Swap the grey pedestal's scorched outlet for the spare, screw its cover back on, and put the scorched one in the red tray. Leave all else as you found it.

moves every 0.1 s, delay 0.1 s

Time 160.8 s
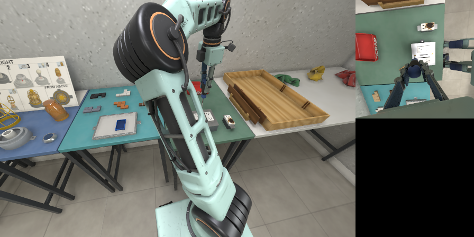C546 R533583385503600503524502403031e490520306

R500502502500561500500
R500502502500561499500e485525521
R500502502500559499500
R500502501500546499500
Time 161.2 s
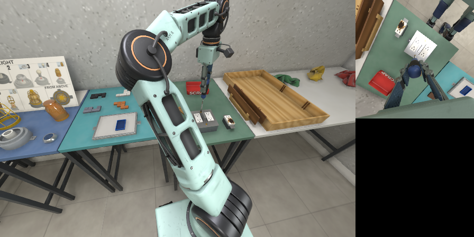C546 R533584386503600499440501420031e483530315

R500502501500531499500
R500502501500516499500
R500502500500506499500
R500502500
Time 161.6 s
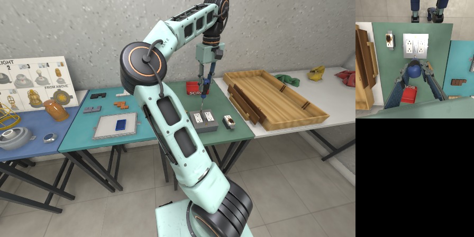C546 R533584387502600497410501456031e482535319

hold
hold
R500496500500497499500
R500490500500491499500e503497499
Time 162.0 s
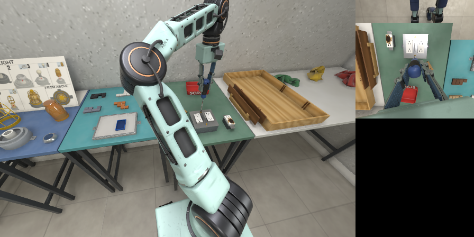C546 R533584387502600497410501457031e481535319

R500485500500484500500e507493497
R500484499499476501500e511488495
R501484497499463502500e513483491
R501485496499451502500e515479487
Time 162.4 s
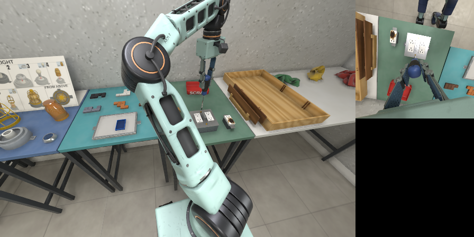C546 R533578386503600497423500437031e484531317

R500487494499445502500e516478483
R500489492498444502500e516479482
R501491491498445502500e516480482
R502493491499444502500e517480481
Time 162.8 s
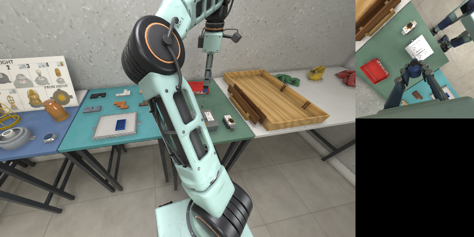C546 R533573384502600497489497401031e490522311

R502495490499444502500e518481479
R501496490499445502500e519483480
R501497490499445502500e520484480
R501498489499444502500e521485481
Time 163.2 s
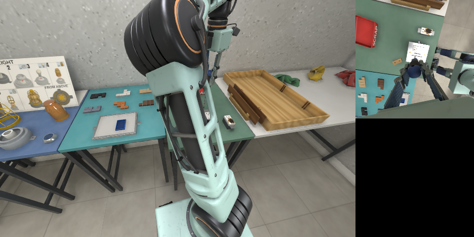C546 R534570380501600497567497425031e498514302

R501499489499444502500e521486481
R501500489499444502500e521488482
R502501490499445502500e520490484
R502502490499444502500e519492485
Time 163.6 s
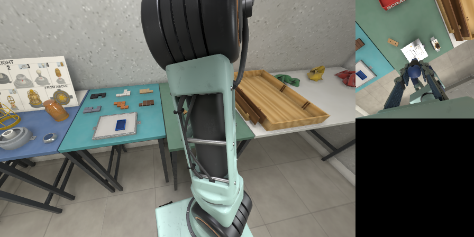C546 R534570375501600497600499500031e507508294

R502502490500444502500e518493485
R501502489500444502500
R501503489499444502500
R502504490499444502500
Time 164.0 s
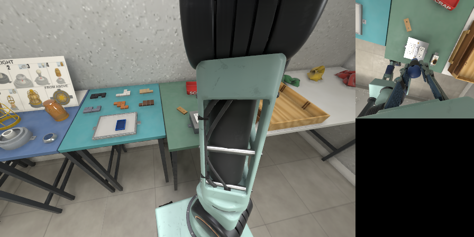C546 R535571370500600497567502574031e516505287

R502505490500444502500
R501506489500444502500
R501507489500445502500
R501509489500445502500
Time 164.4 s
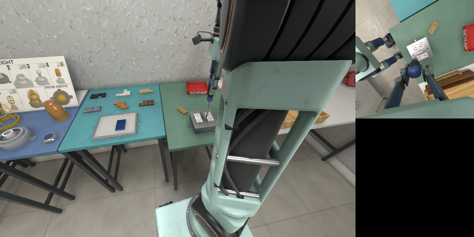C546 R536573366500600497490503599031e522503281

R502510490500451502500
R501510492500458502500
R500508496500470501500
R500506498500482501500
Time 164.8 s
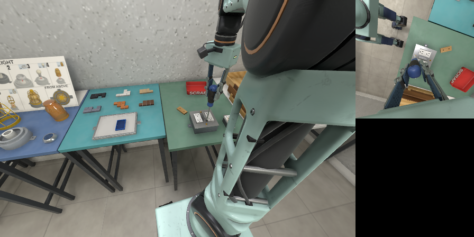C546 R536578362499600497426501567031e526503277

R500503499500491500500
hold
R500500500500500500500
hold
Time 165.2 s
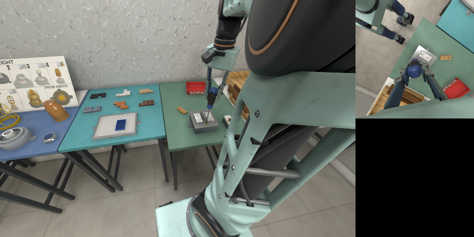C546 R536579361499600497415501553031e526503277

hold
R500499500
hold
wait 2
R502503503
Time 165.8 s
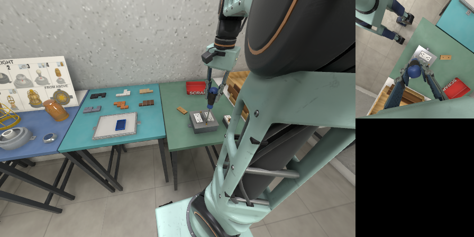C546 R537579361499600497416501554031e526503277

R505507505
R504508504
R501507501
R500505500
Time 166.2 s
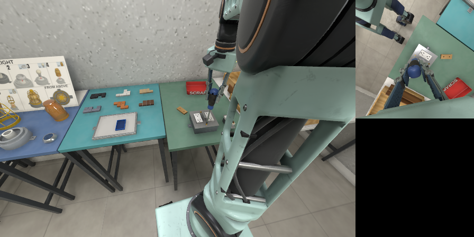C546 R538582363499600497416501554031e525503279

R500505500
hold
R500504500
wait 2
R500503500500512500500
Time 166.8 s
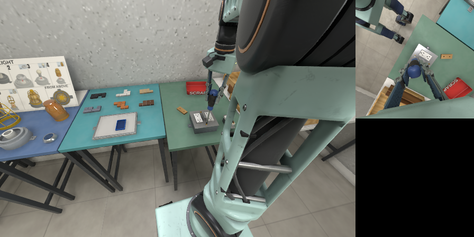C546 R538583363499600497416501554031e525503279

R501503500500527500500
R501502500500542500500
R501502499500553500500
R501502499500559500500
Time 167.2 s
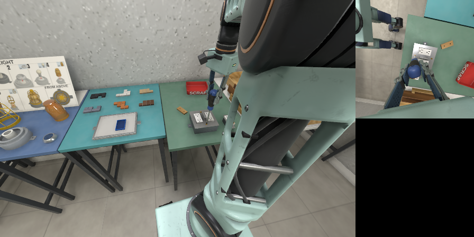C546 R538583363497600498449500586031e525503279

R501502498500560500500
R500502498500560500500
R500502498500560500500
R500502499500560500500
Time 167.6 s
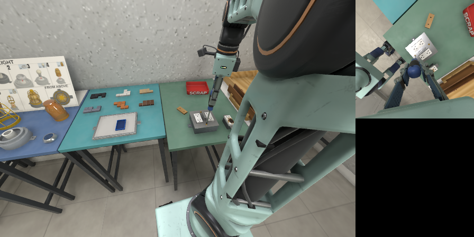C546 R538583362497600501535500594031e528502275

R500502499499560500500
R499502499499560500500
R499502499500559500500
R499502499500560500500
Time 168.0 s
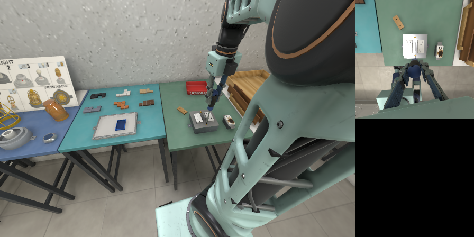C546 R538583362499600504595500533031e529502273

R499502499500560501500
R499502500499559501500
R498502500499560500500
R498502500499561500500
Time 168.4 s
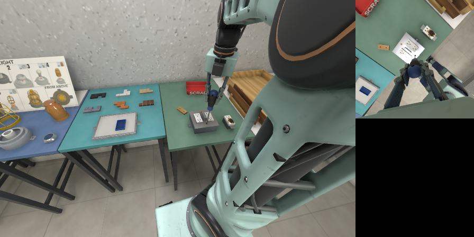C546 R537583362501600504585501448031e529502272

R499502500500560501500
R500502500500560501500
R499502501500560501500
R499502501500560500500
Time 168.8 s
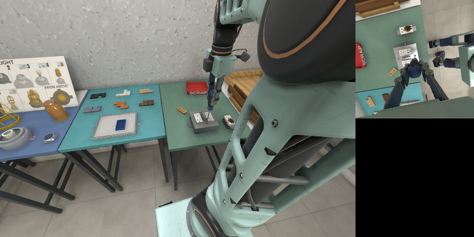C546 R537583362504600502513501401031e528502274

R500502501500560501500
R500502501500560501500
R500502501500558501500
R500502501500548500500e492501506
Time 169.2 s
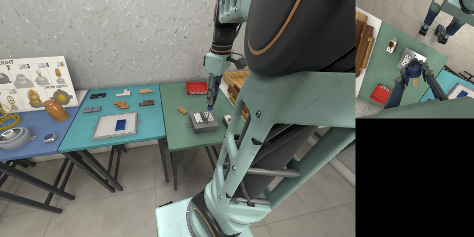C546 R537583363503600498432501427031e526503277

R500502501500536500500
R499502500500522500500
R500502500
hold
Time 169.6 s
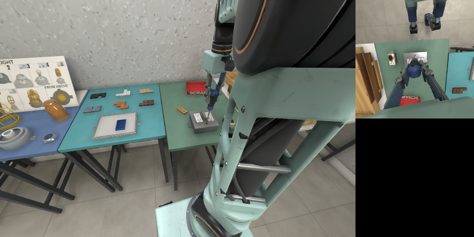C546 R537583363502600497407501463031e524503279

hold
R500500500
R500498500500498500500
R500497500500490500500
R499498500500479500500
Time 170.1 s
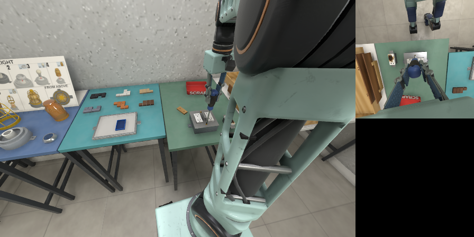C546 R537583363502600497407501462031e524503278

R499499500500463500500
R500500499500449500500
R500500499500442500500
R500500499500441500500
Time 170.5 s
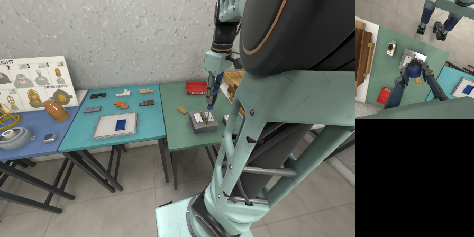C546 R537582363503600499438501421031e526503277

R500500499500442500500
R500500499500441500500
R500499499500441500500
R500500499499441499500
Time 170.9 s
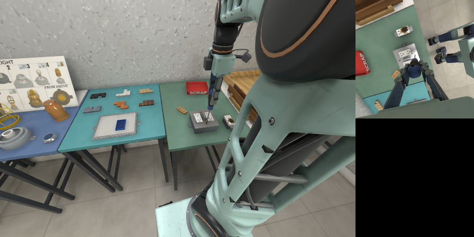C546 R537582362503600502522501402031e528502274

R501500499499441499500
R501500499500440500500
R502499500500441500500
R501499500500441500500
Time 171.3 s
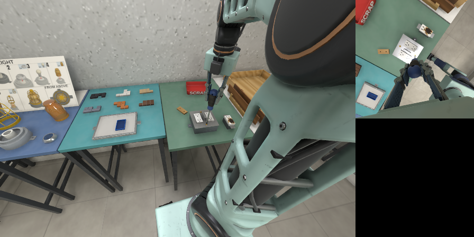C546 R537582362501600503590501455031e530502272

R500500500499440500500
R501500500500441500500
R501500501500441500500
R502500501500441499500
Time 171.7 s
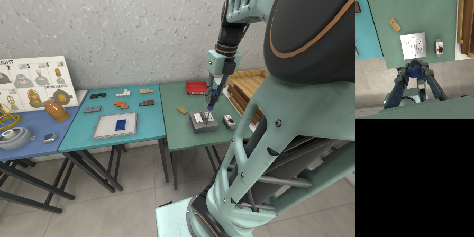C546 R538582362498600503591501541031e529502273

R501500501500441499500
R500500501500440500500
R500500501500440500500
R500500502500443500500
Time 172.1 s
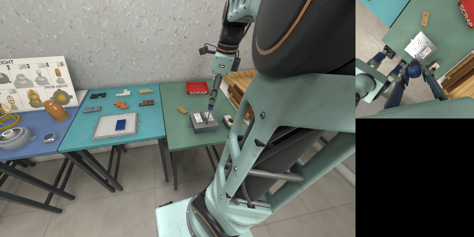C546 R538582362496600500526501597031e527503276

R499500501500456500500
R500500500500471500500
R500502500500485500500
R500504500500496500500
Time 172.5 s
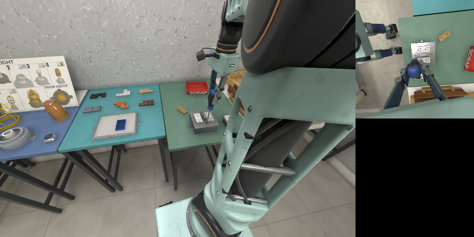C546 R538582363497600498461501592031e526503278

R500503500500509500500
R500502500500521500500
R500502499500538500500
R500502499500552500500
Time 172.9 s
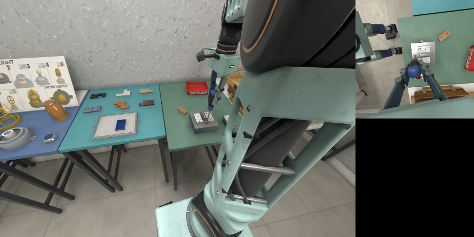C546 R538583363497600498471501596031e526503278

R500502499501559500500
R500502499500560500500
R500502499500560500500
R500502499500560500500
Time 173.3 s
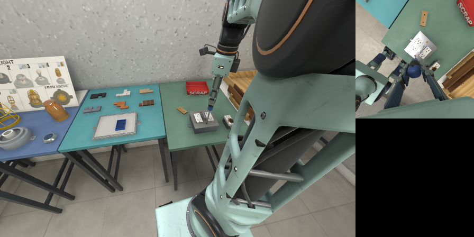C546 R538583362497600501550500587031e528502275

R499502499500561500500
R499502500500561500500
R499502500500561500500
R499502500500561500500
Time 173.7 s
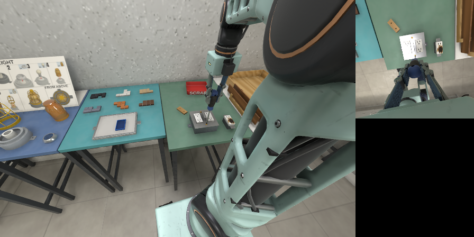C546 R538583362499600503599500517031e529502273

R499502500501560500500
R500502500501560501500
R500502501501560501500
R499502501500560500500
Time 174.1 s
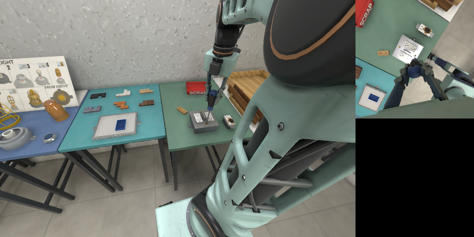C546 R537583362502600503575501434031e529502273

R499502501500561500500
R500502501501560500500
R501502501501560501500
R500503501500560500500
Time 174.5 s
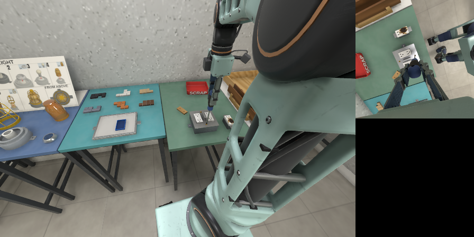C546 R537583362504600501496501400031e527502275

R500503501500561500500
R500502501500559500500e492501506
R501502501501545500500
R500502501500533500500
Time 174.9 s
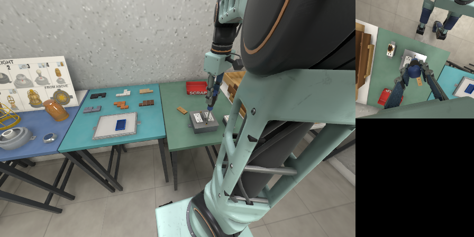C546 R537583363502600498422500437031e525503278

R500502500500518500500
hold
hold
hold
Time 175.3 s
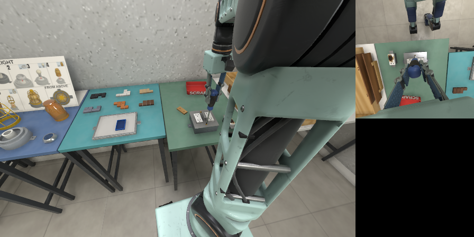C546 R537583363502600497407501463031e524503279

R500500500
R500498500500499500500
R500497500500491500500
R500498499500479500500
R500499499500462500500
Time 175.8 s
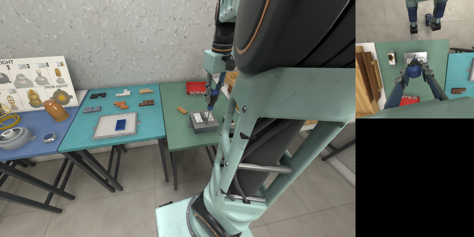C546 R537583363502600497409501458031e524503278

R500500499500448500500
R499500499500443500500
R500500499500442500500
R500500499500442500500
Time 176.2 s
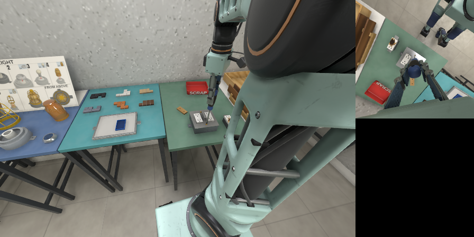C546 R537583362504600499458501409031e526502276

R500500499499441500500
R500499499499441500500
R501500500500440500500
R501500500500441500500
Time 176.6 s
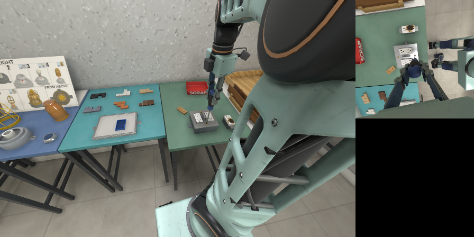C546 R537582362503600502543501410031e528502274

R501500499500440500500
R501500500500440500500
R501500500500441500500
R501499500500441499500
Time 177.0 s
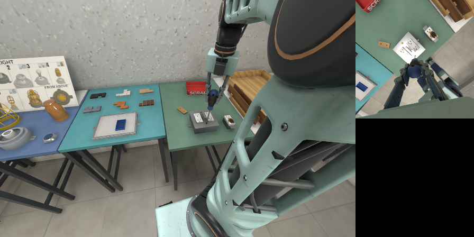C546 R538583362500600504597501476031e529502273

R501499500500441499500
R501500501500441500500
R501500501499441500500
R501500501500441499500
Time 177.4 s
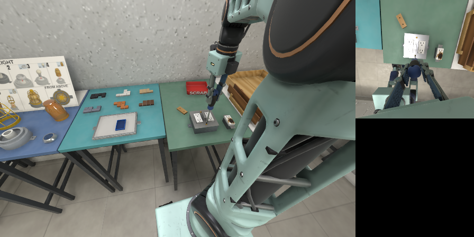C546 R538582362497600503580501560031e529502274

R500500501500440499500
R500500501500440500500
R500500501500443500500
R500500501500456500500
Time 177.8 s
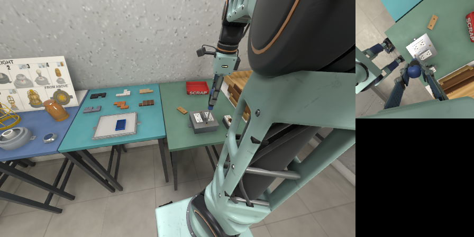C546 R538582363497600499504501600031e526503277

R499500500500470500500
R499502500500484500500
R500504500500497500500e496500501
R500504500500509500500
